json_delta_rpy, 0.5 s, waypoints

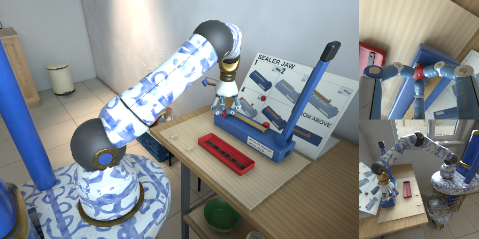R 608 149 845, 0 0 -100, 99 -11 0, 19, tips 0 -18 132, 16 8 132, -14 9 132. Base. Camera -44 -425 1355, 50 68 -54, 80 -60 -1

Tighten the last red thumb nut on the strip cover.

{"arm": {"position": {"x": 0.0, "y": 1.0, "z": 0.0}, "rotation": {"roll": -0.1, "pitch": 0.2, "yaw": -57.2}, "grip": 0.03, "thumb": {"thumb_x": 0.0, "thumb_y": 11.7, "thumb_z": -7.5}, "index": {"index_x": -16.5, "index_y": -6.1, "index_z": -11.0}, "middle": {"middle_x": 13.6, "middle_y": -11.2, "middle_z": -12.0}}, "base": {"forward": 0.3, "left": -0.3, "turn_left": 0.0}}
